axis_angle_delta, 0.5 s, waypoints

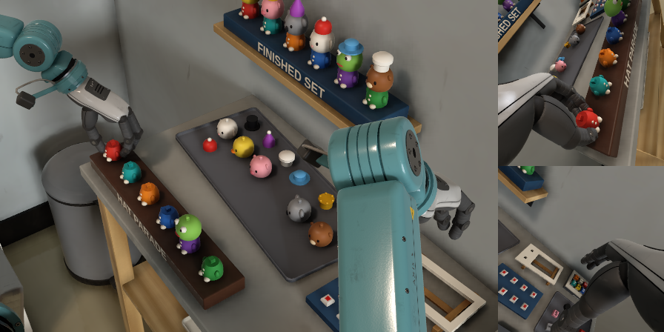R 570 -274 250, 0 0 -100, 100 0 0, 96, tips 15 -12 123, 21 106 124, 4 106 125. L 451 314 53, 0 0 -100, -74 67 0, 26, tips 15 -26 124, 23 -67 125, 7 -67 125. Base. Camera 120 -591 832, 43 61 -66, 82 -57 0

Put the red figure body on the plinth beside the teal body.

right position: 0.0 0.0 0.0
left position: 0.1 0.0 -0.7; rotation: 0.55 -0.82 0.14 0.1; thumb: 0.0 0.1 0.0; index: 0.0 -0.1 0.0; middle: 0.0 -0.1 0.0
base: 0.0 0.0 0.0
